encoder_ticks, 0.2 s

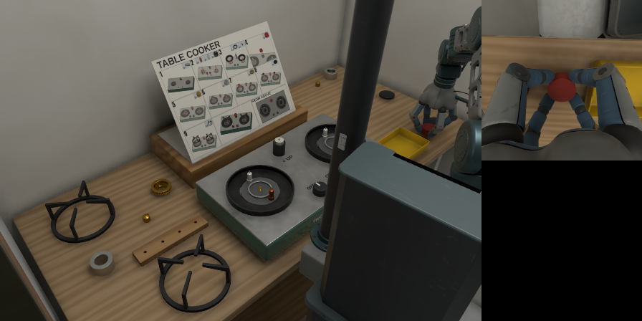R joints 6 -35 42 90 0 48 -99, 607 204 43, 0 0 -100, -62 78 0, 39, tips 0 -28 157, 29 0 157, 0 29 157, -29 0 157. Torso joints 584. Base. Camera -613 -91 832, 56 52 -64, 67 -74 -2
2111,1645,2521,3071,2049,2598,925,39,0,-28,157,29,0,157,0,29,157,-29,0,157,584,0,0,2048

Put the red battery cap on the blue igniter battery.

2121,1623,2448,3060,2048,2683,858,24,0,-19,153,15,0,151,0,14,151,-14,0,151,584,0,0,2048
